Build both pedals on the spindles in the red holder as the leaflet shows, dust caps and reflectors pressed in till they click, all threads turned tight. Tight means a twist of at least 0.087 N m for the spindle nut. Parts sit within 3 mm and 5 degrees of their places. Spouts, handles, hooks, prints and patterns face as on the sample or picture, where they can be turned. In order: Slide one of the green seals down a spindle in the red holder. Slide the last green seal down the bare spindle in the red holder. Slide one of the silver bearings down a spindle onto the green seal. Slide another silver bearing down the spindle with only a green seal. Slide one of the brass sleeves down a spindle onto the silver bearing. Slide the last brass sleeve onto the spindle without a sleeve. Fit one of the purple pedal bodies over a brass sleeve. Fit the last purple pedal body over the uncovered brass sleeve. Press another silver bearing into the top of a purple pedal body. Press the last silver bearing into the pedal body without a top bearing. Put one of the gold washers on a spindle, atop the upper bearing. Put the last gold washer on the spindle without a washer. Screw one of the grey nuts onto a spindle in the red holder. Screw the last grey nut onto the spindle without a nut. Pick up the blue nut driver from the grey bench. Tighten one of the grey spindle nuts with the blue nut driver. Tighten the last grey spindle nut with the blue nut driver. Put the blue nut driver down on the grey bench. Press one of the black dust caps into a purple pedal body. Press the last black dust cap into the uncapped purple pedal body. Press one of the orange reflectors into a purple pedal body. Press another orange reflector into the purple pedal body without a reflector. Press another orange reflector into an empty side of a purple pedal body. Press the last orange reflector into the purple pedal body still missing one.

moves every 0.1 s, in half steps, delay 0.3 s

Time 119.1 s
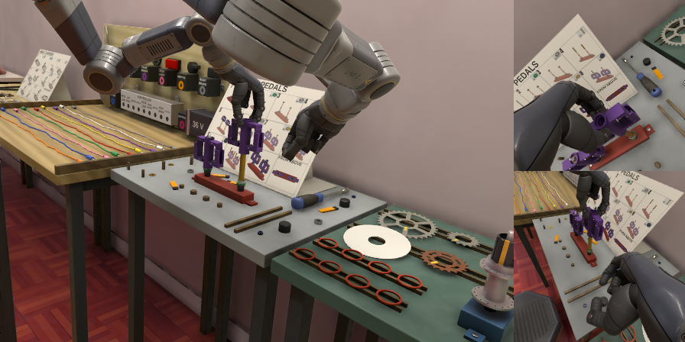C517 R518553443453588502504500600011t518529606i518565608m507543574r490540566l479539560e505496351 L499548497502600498426501433018t515469624i523436625m506437625r490457555l478458551e412528513

L496498500
L497496499
L497494499
hold
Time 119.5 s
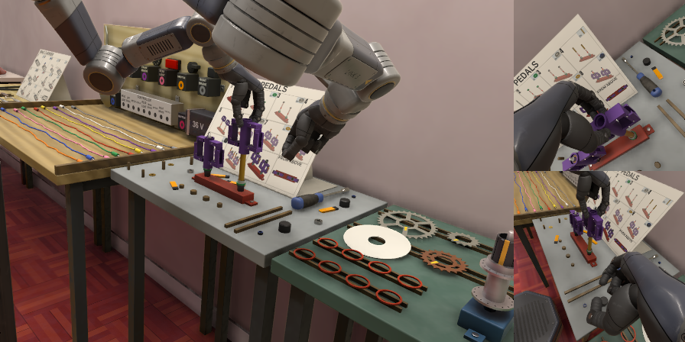C517 R519553443453588502504500600011t518529606i518565608m507543574r490540566l479539560e505496351 L499548497502600498426501433018t514470624i523437625m506437625r490457555l478458551e412528513

hold
hold
L497496499502498499500
hold
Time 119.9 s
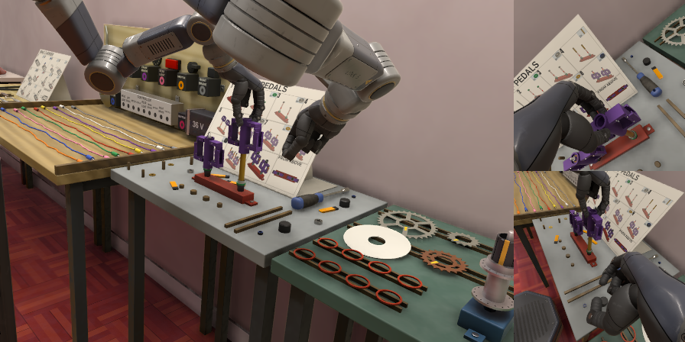C517 R519553443453588502504500600011t518529606i518565608m507543574r490540566l479539560e505496351 L499548497502600498426500433018t514470624i523437625m506437625r490457555l478458551e413528513

L497498499503498501500
L497498499503496501500
L497500499
L497504499
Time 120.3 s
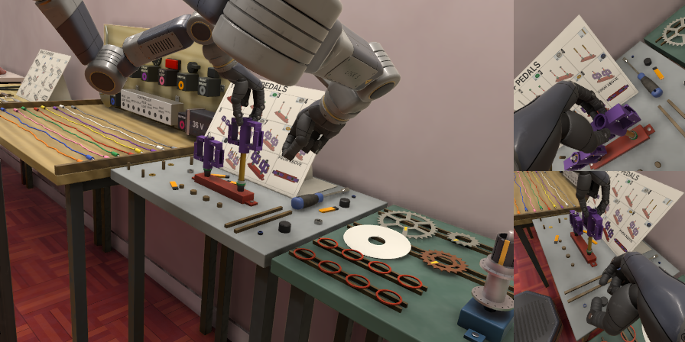C517 R519553443453588502504500600011t518529606i518565608m507543574r490540566l479539560e505496351 L499548497502600500427501432018t514470624i523437625m506437625r490457555l478458551e413527513

L496504502e500496506
hold
L496498500
hold
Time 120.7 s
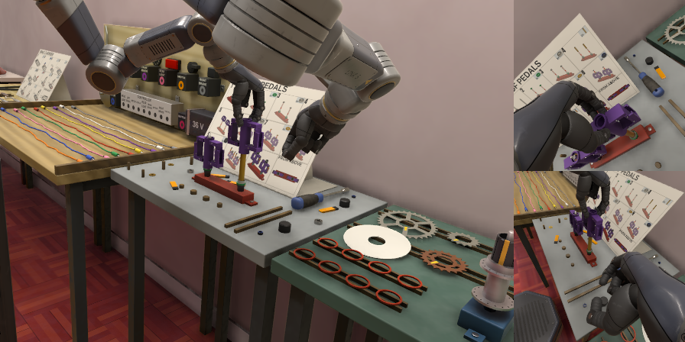C517 R519553443453588502504500600011t518529606i518565608m507543574r490540566l479539560e505496351 L499548497501600500428501431018t514470624i523437625m506437625r490457555l478458551e414527513

hold
L499498498
hold
L498498501
hold
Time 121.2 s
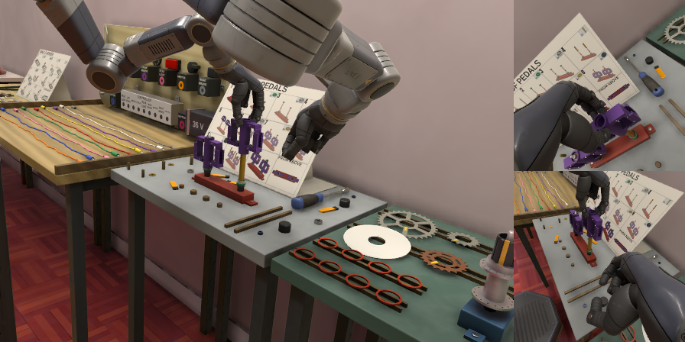C517 R519553443453588502504500600011t518529606i518565608m507543574r490540566l479539560e505496351 L499548497501600500427501431018t514470624i523437625m506437625r490457555l478458551e414527513

L496500502
L496502502
L496502500
Lt503476492m500511495
hold
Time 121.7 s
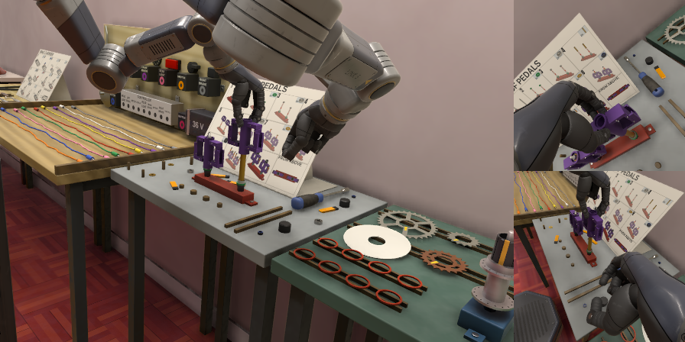C517 R519553443453588502504500600011t518529606i518565608m507543574r490540566l479539560e505496351 L499548497501600500428501431018t514470624i523437625m506437625r490457555l478458551e414527513

hold
L497506499
L497516499
L497530499
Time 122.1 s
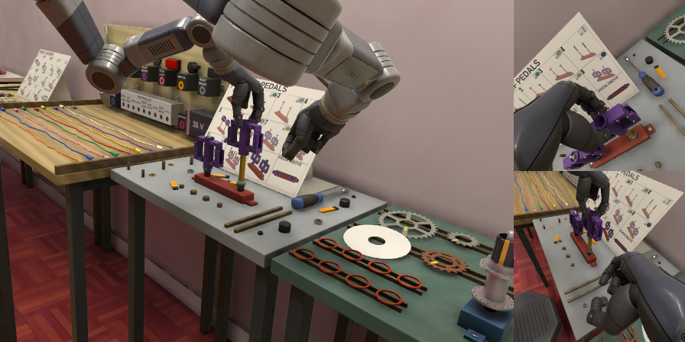C517 R519553443453588502504500600011t518529606i518565608m507543574r490540566l479539560e505496351 L499549497501600500428501431018t514470624i523437625m506437625r490457555l478458551e414527513

L496542500
L496548502
L498548501
L497540499502500499500
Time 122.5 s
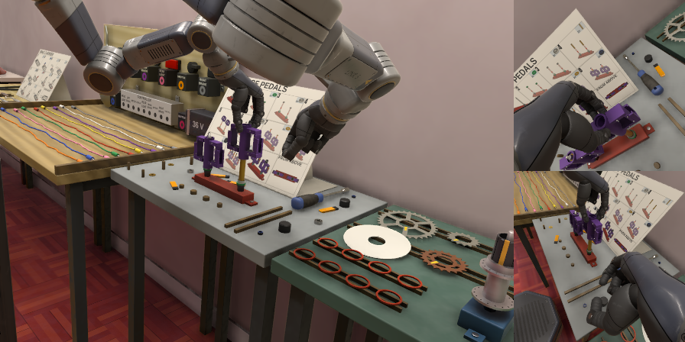C517 R519553443453588502504500600011t518529606i518565608m507543574r490540566l479539560e505496351 L499554497501600500427501431018t514470624i523437625m506437625r490457555l478458551e411529511

L497530499
L497520499
L497514499
L496512500
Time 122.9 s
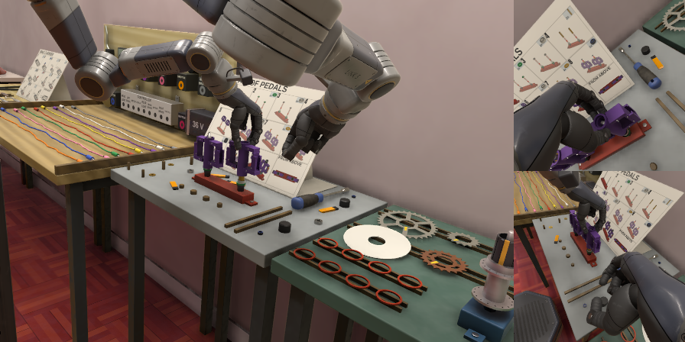C517 R519553443453588502504500600011t518529606i518565608m507543574r490540566l479539560e505496351 L499564497501600501427501431018t514470624i523437625m506437625r490457555l478458551e408532509

L496516500
L496520500e499500503
L496520500
L496520500
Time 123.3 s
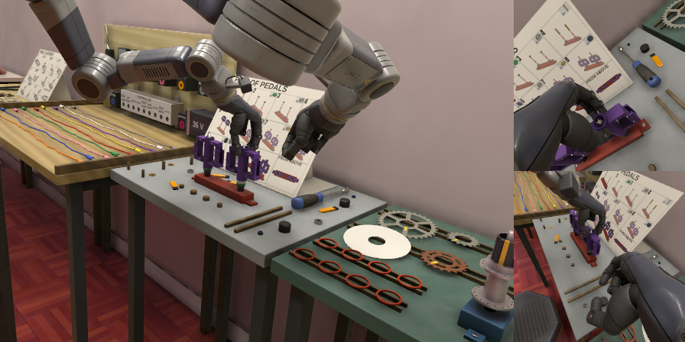C517 R518553443453588502504500600011t518529606i518565608m507543574r490540566l479539560e505496351 L499566497502600501428502431018t514470624i523437625m506438625r490457555l478458551e407533509

Lt504475491i499511497
L495518498
hold
Lt504470488i498513496m500512495
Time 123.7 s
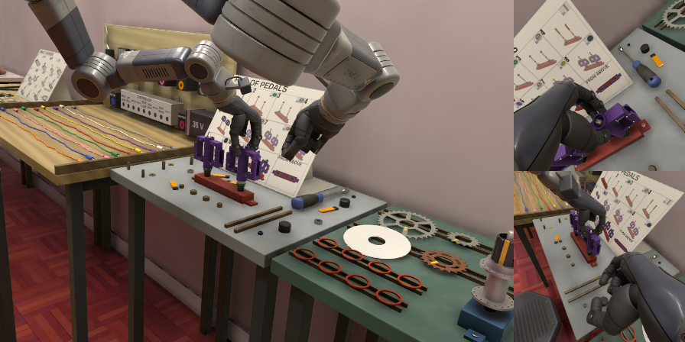C517 R518553443453588502504500600011t518529606i518565608m507543574r490540566l479539560e505497351 L499566497503600501428503431017t514470624i524437625m506438624r490457555l478458551e407532509

L495520498t506462481i497518493m499517492
L495522498t506461481
L495526498t506461480
L496530500
L496532500t507461481
L496532500i497518493
L495532498
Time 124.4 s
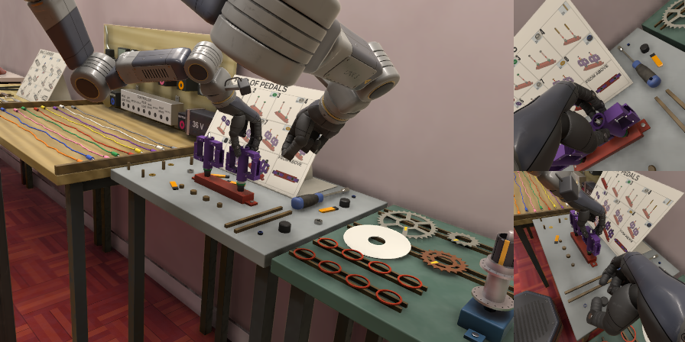C517 R518553443453588502504500600011t518529606i518565608m507543574r490540566l479539560e505496351 L499567497503600502427503431016t513469624i524438625m504439624r490457555l478458551e407532509

hold
hold
L495528498
L496522500
L496506502
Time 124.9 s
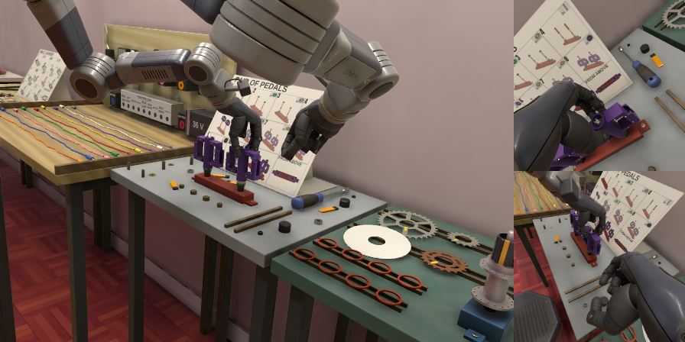C517 R518553443453588502504500600011t518529606i518565608m507543574r490540566l479539560e505497351 L499567497503600502428504431016t512470624i524438624m504439623r490457555l478458551e407533509

L496500502
L498496501
L498494501
hold
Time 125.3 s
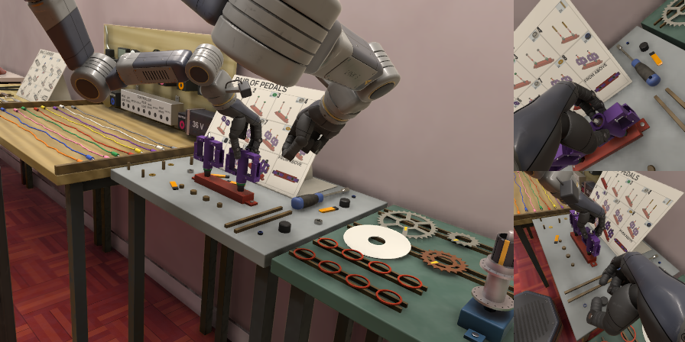C517 R519553443453588502504500600011t518529606i518565608m507543574r490540566l479539560e505497351 L499568497502600501427502431016t513470624i524438624m504439623r490457555l478458551e407533509

L498498501
L498502501
L498508501
L498512501
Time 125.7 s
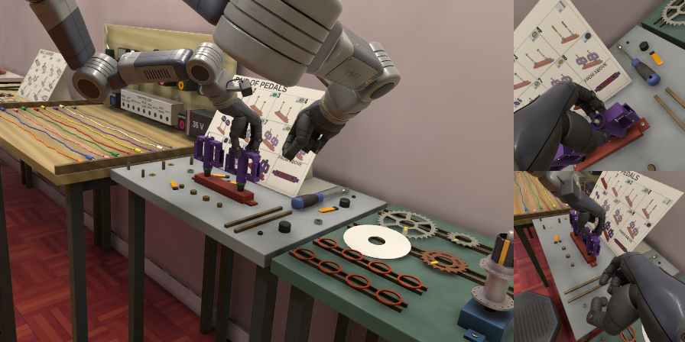C517 R519553443453588502504500600011t518529606i518565608m507543574r490540566l479539560e505496351 L499567497501600501427502431017t513470624i524438625m504439624r490457555l478458551e407532509

L498516501
L498520501
L498524501
L498526501
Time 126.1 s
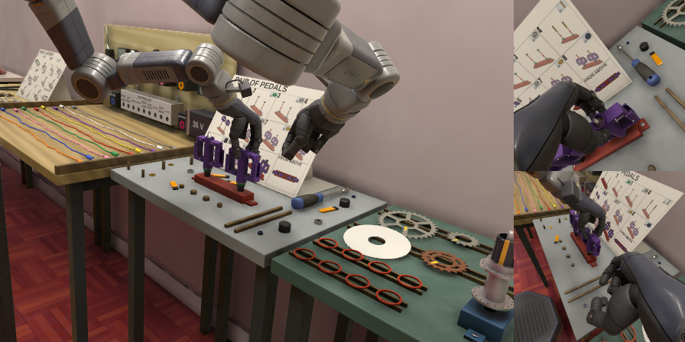C517 R518553443453588502504500600011t518529606i518565608m507543574r490540566l479539560e505496351 L499568497502600501427502431016t513470624i524438624m504440623r490457555l478458551e407533509

hold
L498526501
hold
hold
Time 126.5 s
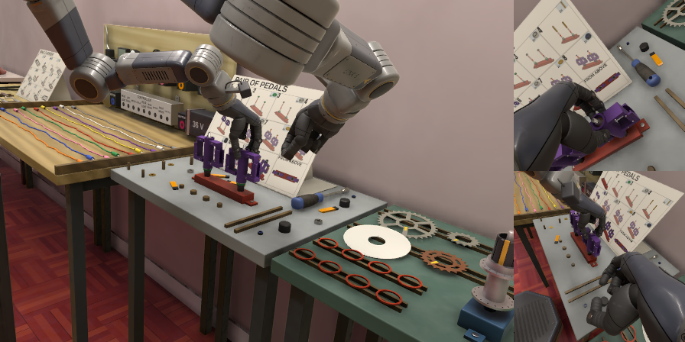C517 R518553443453588502504500600011t518529606i518565608m507543574r490540566l479539560e505496351 L499568497503600501427503431016t513470624i524438624m504440623r490457555l478458551e407533509

R506508508498502496500t499498500i499501500 L496514502t503478493i499509497m501508497
R512518514498506494500t499497500i499503500 L496502502t500501500i500501500m500501500
R521532524497510488500 L498500501499500503500t500502500i500499500m500499500
R526544532495516483500e513506516 L497500499t500502500i500497500m499498500
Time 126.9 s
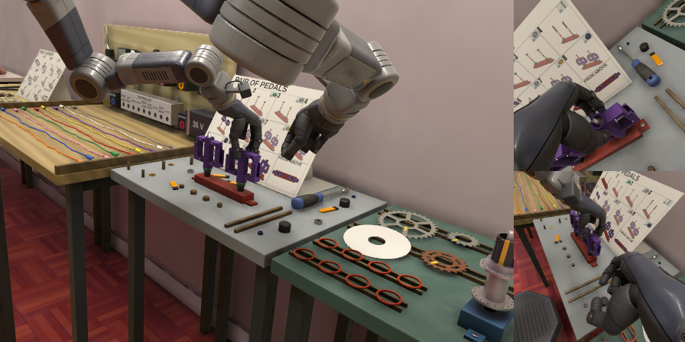C517 R519554443454589502505500600011t518528606i518565608m507543574r490540566l479539560e505497351 L499568497502600501427503431017t513470624i524438624m504440623r490457555l478458551e407533509

R529554540494520479500e521506524 L495494498t500502499i500496500m499496500
R535562544495522476500e524512531 L493484499t501505500i500493501m500493501r500501502l500501501
R539566549494524474500 L488470503497502499500i500495501m502493501r500502506l501502505
R541568548493524473500 L480462510497504499500t502502501r500501504l500502503e489496515
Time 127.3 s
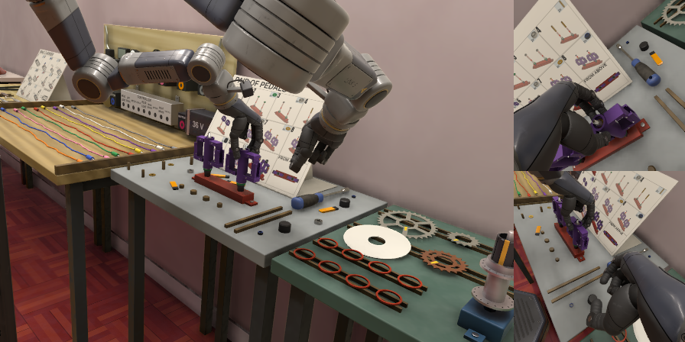C517 R525563450464593503516503599015t517526606i517568608m507543574r490540566l479539560e508498355 L499567497501600501427501431023t513474624i524436624m503437623r490457555l478458551e407532509

R541568548493524473500 L463460520495508498500i500498500m502497501r500503504l501502505
R538566549494524474500 L443464530490514497500t501499500r500501505l500500503
R533558545495520476500 L423472538488520496500m501499501
R529550538495518478500 L412476544485522495500l500500502e398528477
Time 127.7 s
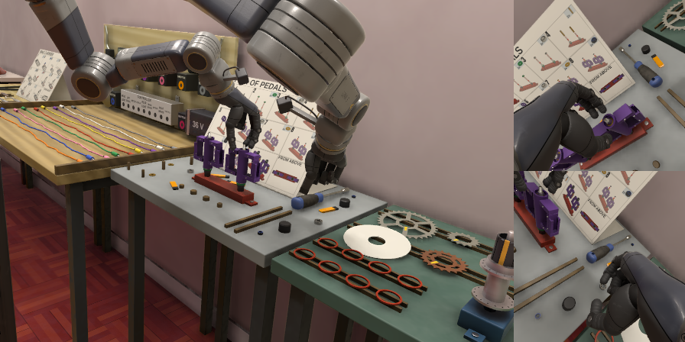C517 R536579460483598503533503594015t517526606i517568608m507543574r490540566l479539560e514502364 L495560499502600498425501434033t514478625i524430625m505431624r490459560l478460555e404533511

R521536526498514484500 L407480547484522493500r500500502e400526461
R513522516498508490500 L408486549484522493500e412522448
R507512506500504494500 L408490549485522495500r500500501l500500501
L408494550485522495500
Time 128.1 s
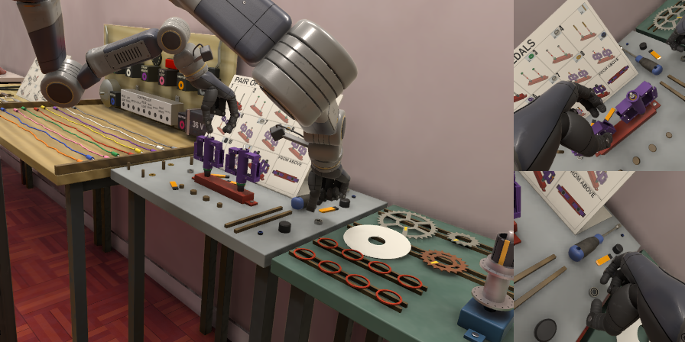C517 R543590469497600501546501589015t517526606i517568608m507543574r490540566l479539560e514511374 L477555508505599487416497446033t515477624i524429625m506430625r490460565l478460558e382539506

L406498551485524495500
L405500552485524495500l501501501
L405502552485522495500e469496498
L406504551485522495500e464490517
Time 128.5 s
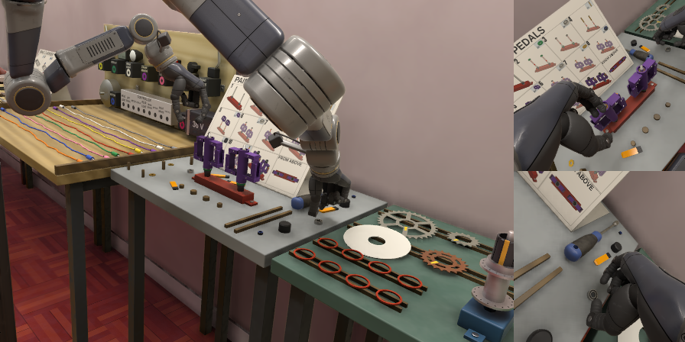C517 R544592470500600500547500588015t517526606i517568608m507543574r490540566l479539560e513514375 L458553518507596475408497462033t515477624i524429625m506430625r490460566l478460559e370542493

L406502549485524495500e460484529
L408502549484524493500e461478537
L419500544485520495500
L430500535488518496500
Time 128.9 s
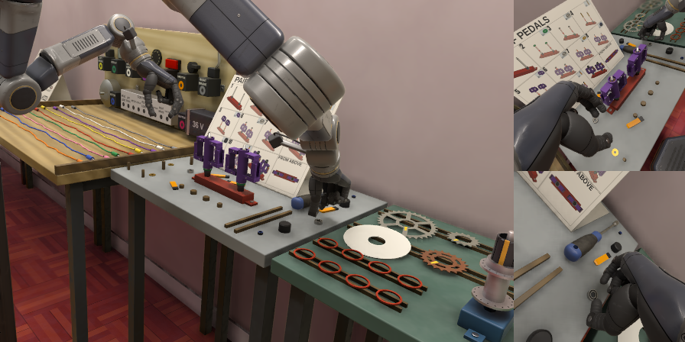C517 R544591470500600500547500588015t517526606i517568608m507543574r490540566l479539560e513514375 L438553529506593463402498479033t515477624i524429625m506430625r490460566l479461560e363540494

L450500525492512497500
L469500515495508498500
L485500506
hold
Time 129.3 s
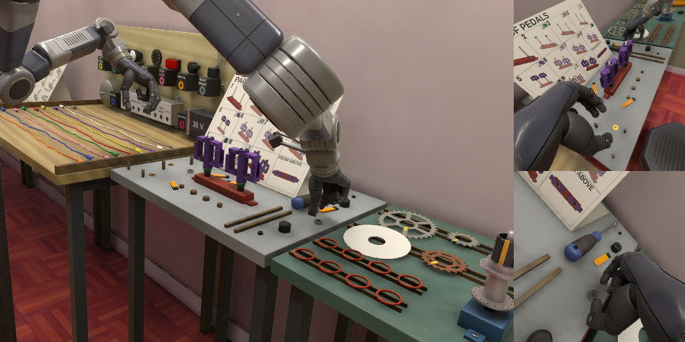C517 R544591470500600500547500588015t517526606i517568608m507543574r490540566l479539560e513514375 L423553537504589454400500492033t515477624i524429625m506430625r490460566l479461560e357536500

hold
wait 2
L501500497
L500502496
hold
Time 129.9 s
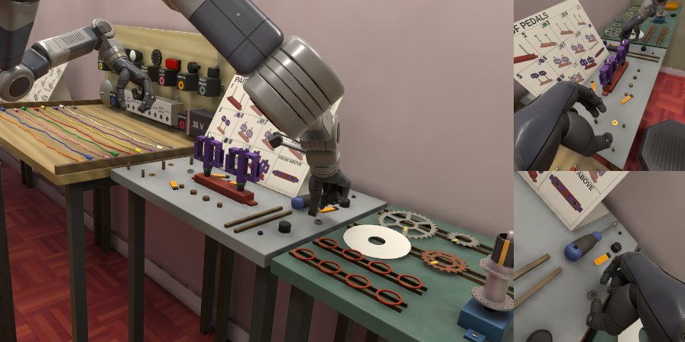C517 R544591470500600500547500588015t517526606i517568608m507543574r490540566l479539560e513514375 L421553538503588453400500494033t515477624i524429625m506430625r490460566l479461560e357536502

hold
hold
R500506500
R503514501
R501522502
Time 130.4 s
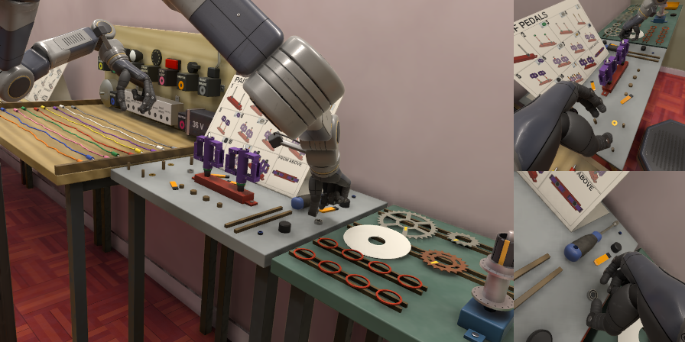C517 R544591470500600500547500588015t517526606i517568608m507543574r490540566l479539560e513514375 L421553537503588453400500494033t515477624i524429625m506430625r490460566l479461560e357536501

R500526500
R499524498
R499518498t501504500i501495500
R499512498t501505500
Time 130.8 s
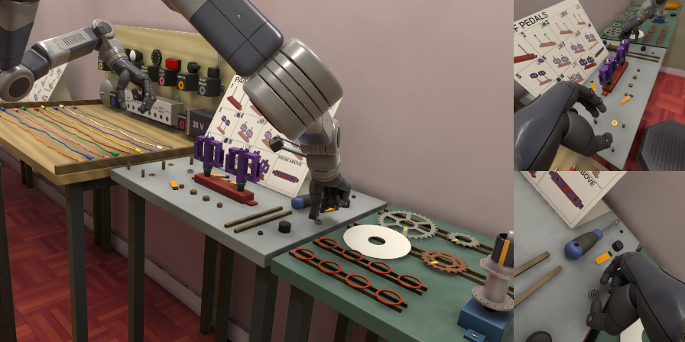C517 R544595470500600500547500588015t517526606i517568608m507543574r490540566l479539560e513515377 L421553538503588453400500494033t515477624i524429625m506430625r490460566l479461560e357536501

R499506498i501494500
R499504498i500495500
Ri500495500
Rt500499500i499500500
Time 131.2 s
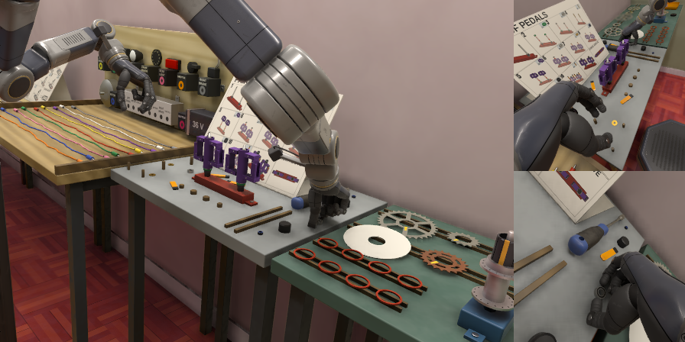C517 R545599470500600501547499588009t518529607i518564608m507543574r490540566l479539560e512516378 L421553538503588453400500493033t515477624i524429625m506430625r490460566l479461560e357536501

Rt499500499i500499499m500500499l500500499
Rt500502498i501497498m500500497r500500497l500500497
Rt500504498i501495498l501500497
Rm500500497r500500497
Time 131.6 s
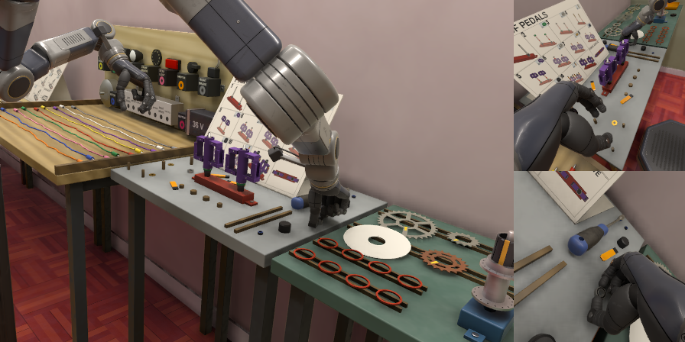C517 R545599470500600501547499588007t518530606i518561607m507543574r490540566l479539560e512516378 L421553538503588453400500493033t515477624i524429625m506430625r490460566l479461560e357536501

R497500497t501505499i501494499m500500497r500500497l501501498
R497496497m500500497l501500498
R496486500t500505498i501493498m500500497r500500497l500500498
R493472503500502500500m500500497r500500497l500500498
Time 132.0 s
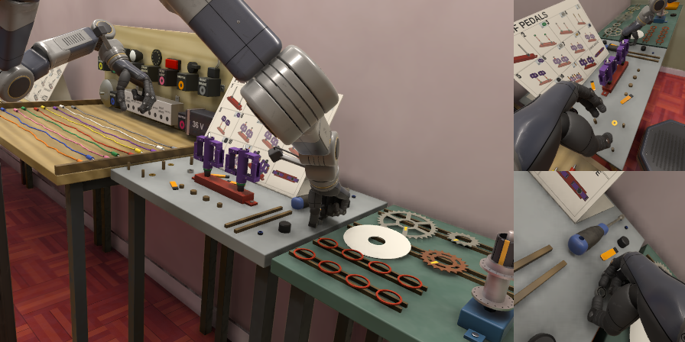C517 R545599470500600501547499588006t518531606i518561607m507543571r490540563l479539557e512516378 L421553538503588453400500494033t515477624i524429625m506430625r490460566l479461560e357536501

R486452508t500503498i501495498m500500497l500500498
R477436512500504500500t500501499i501497499m500500497r500501498l500501498
R467418515i500496498m500501499
R463410520500504500500r500502500l500501500e507488497
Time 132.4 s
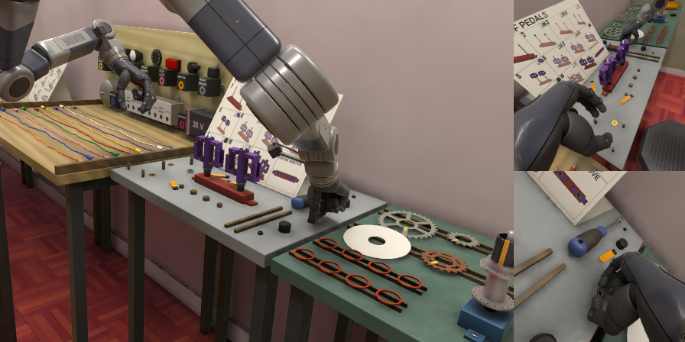C517 R544595471500600500548500588006t518531607i518561608m507544567r490540559l479540554e512516376 L421553538503588453400500494033t515477624i524429625m506430625r490460566l479461560e357536501

R463406521500506500500t499502499e515486505
R460406523500506500500t500503498i501495498e518488512
R454414525500504500500i501495497m500500499r499501499l500500499
R447428528500504500500t500504498i501494497m500500498r499501498l500501499
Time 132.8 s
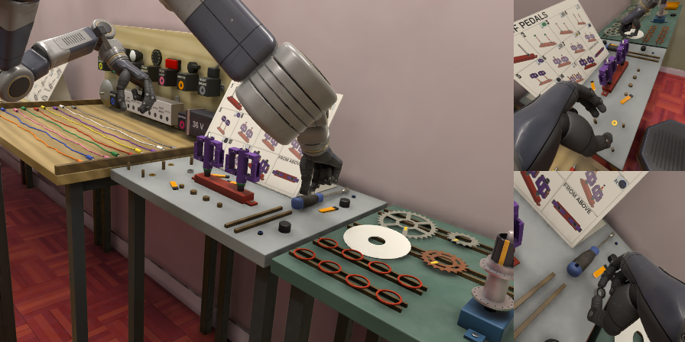C517 R537577475500600501551499586006t518531607i518561608m507544565r490542558l478541553e512514375 L421553537503588453400500494033t515477624i524429625m506430625r490460566l479461560e357536501

R435450535500506500500t500505497l500501498
R427470543500506500500t499504498r500500498e509516559
R418490549500506500500m500501499r500500499e505520569
R412506549500504500500t500505497e496528575
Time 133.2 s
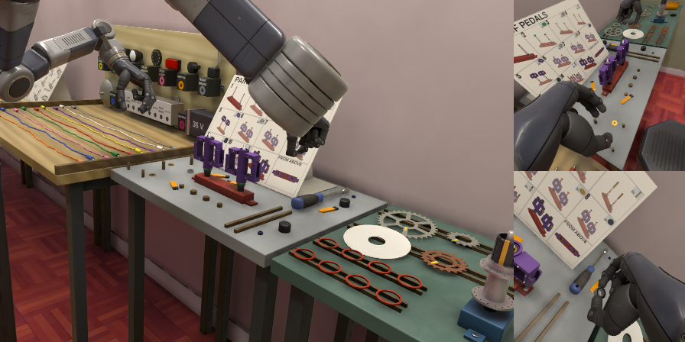C517 R526559481501600501554499584006t518531607i518561608m507544564r490543557l478541552e515515381 L421553538503588453400500494033t515477624i524429625m506430625r490460566l479461560e357536501

R419514544500504500500e490528571
R431512537500504500500i501493496 L499498498
R452510526
R469508515
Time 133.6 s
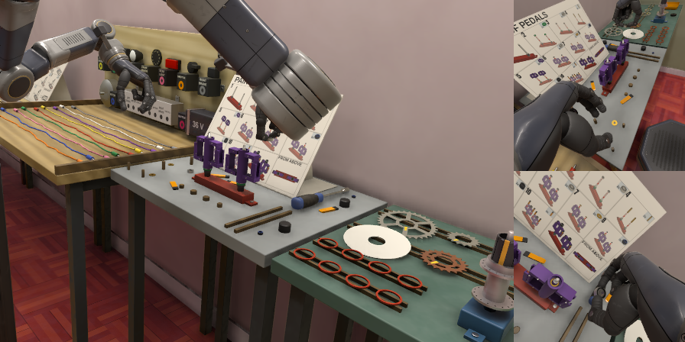C517 R508558491500600500557499582007t518532607i518561608m507545563r490543556l478542551e515520396 L421553538503588453400500493033t515477624i524429625m506430625r490460566l479461560e357536501

R487502505
R496500500
hold
hold
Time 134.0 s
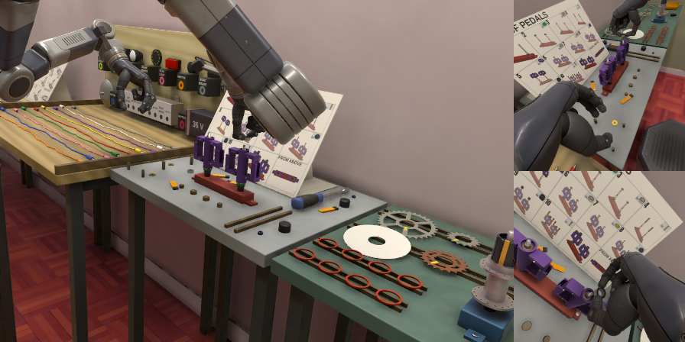C517 R499560497501600500559499581007t518532607i518561608m507545563r490543556l478542551e513523403 L421553538503588453400500494033t515477624i524429625m506430625r490460566l479461560e357536501

hold
hold
R501498497
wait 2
R498498496500502500500
hold
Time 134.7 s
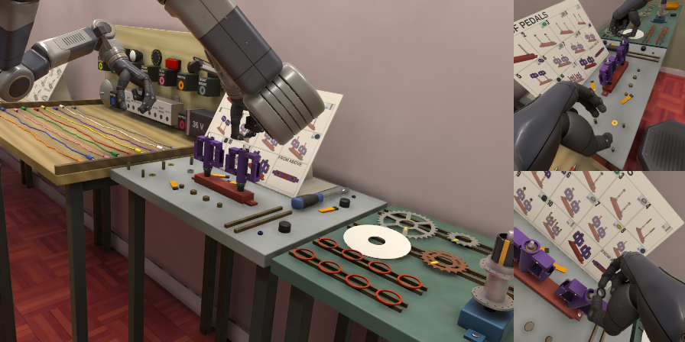C517 R499560497500600500559499581007t518532607i518561608m507545563r490543556l478542551e513523403 L421553538503588453400500493033t515477624i524429625m506430625r490460566l479461560e357536501

hold
R499502498
R499504498
R499508498
R499512498
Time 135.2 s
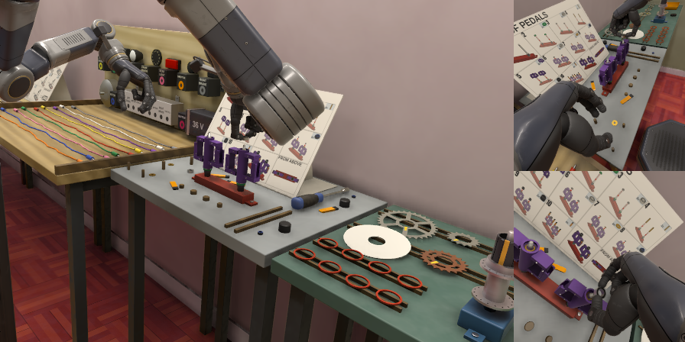C517 R499560497500600500559500580007t518532607i518561608m507545563r490543556l478542551e513523403 L421553538503588453400500493033t515477624i524429625m506430625r490460566l479461560e357536501

R499516498
R499518498
R499516498
R499512498
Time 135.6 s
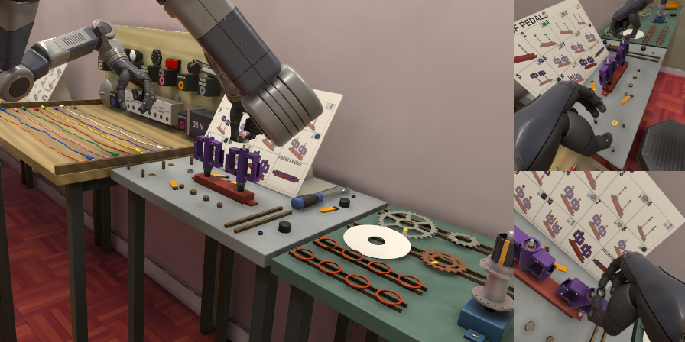C517 R499563497500600500559500580007t518532607i518561608m507545563r490543556l478542551e512524402 L421553538503588453400500493033t515477624i524429625m506430625r490460566l479461560e357536501

R499508498
R499506498
hold
hold
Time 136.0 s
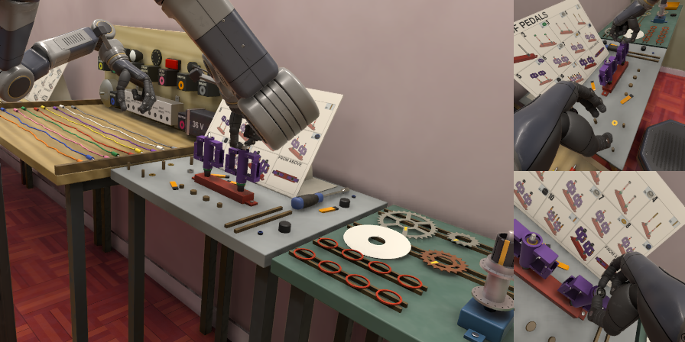C517 R499566497500600500559500580007t518532607i518561608m507545563r490543556l478542551e511525402 L421553538503588453400500494033t515477624i524429625m506430625r490460566l479461560e357536501

Rt499503498i501494497
Rt500501499i501498499
Rt500499500i500501500
Rt500497500i500502500
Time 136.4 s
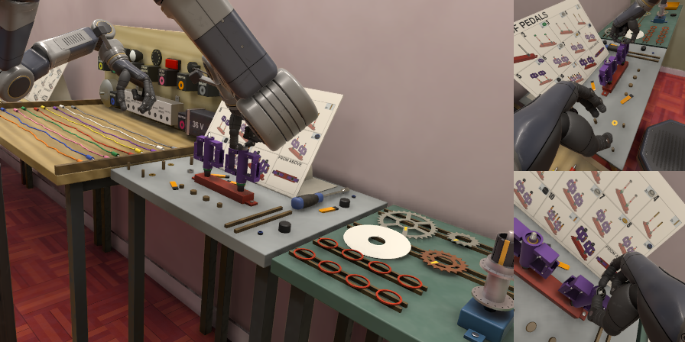C517 R499566497500600500559499580007t518532607i518561608m507545563r490543556l478542551e511525401 L421553538503588453400500493033t515477624i524429625m506430625r490460566l479461560e357536501

Rt500496500i499504500
Rt500496501i499504500
Rt500497500
hold
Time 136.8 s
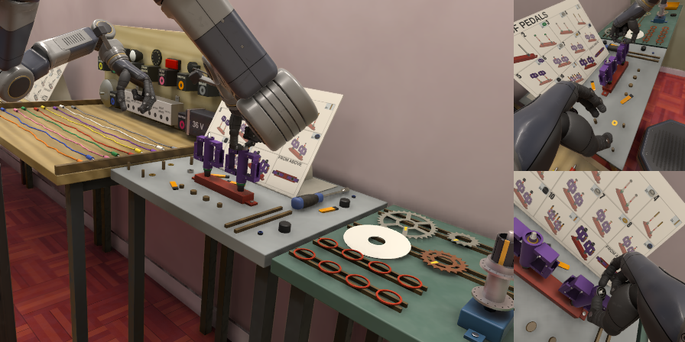C517 R499567497500600500559500580010t518529606i518563607m507545563r490543556l478542551e511525401 L421553538503588453400500493033t515477624i524429625m506430625r490460566l479461560e357536501

hold
R501494497t499500500i500501500m500499503r500499502l500499502e509492505
R503486497t499501500m500498507r501497504l500499503
R503484497m500498507r500498506l501498506
